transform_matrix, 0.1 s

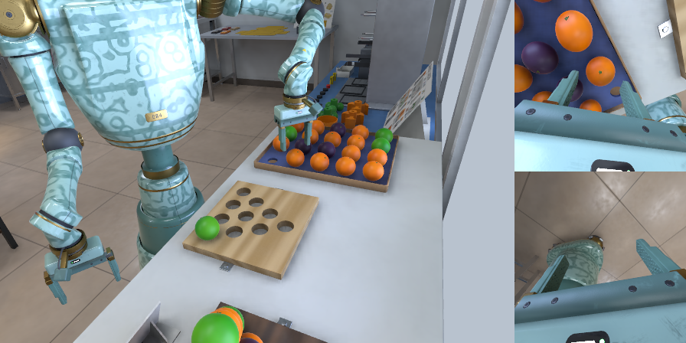R 360 -283 767, 0 0 -100, 0 -100 0, 110. L 312 345 935, -1 0 -100, -17 -99 0, 68. Base. Camera 1024 -159 1385, -75 39 -53, 49 87 -6
right matrix: 1.000 0.000 -0.001 0.360 0.000 -1.000 0.000 -0.283 -0.001 0.000 -1.000 0.767; gripper: 0.110
left matrix: 0.986 -0.165 -0.007 0.312 -0.165 -0.986 0.005 0.345 -0.007 -0.004 -1.000 0.935; gripper: 0.068
base: 0.000 0.000 0.000

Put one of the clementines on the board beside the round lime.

right matrix: 1.000 0.000 0.000 0.360 0.000 -1.000 0.000 -0.283 0.000 0.000 -1.000 0.767
left matrix: 0.986 -0.165 -0.007 0.312 -0.165 -0.986 0.005 0.345 -0.007 -0.004 -1.000 0.924
base: 0.000 0.000 -0.001
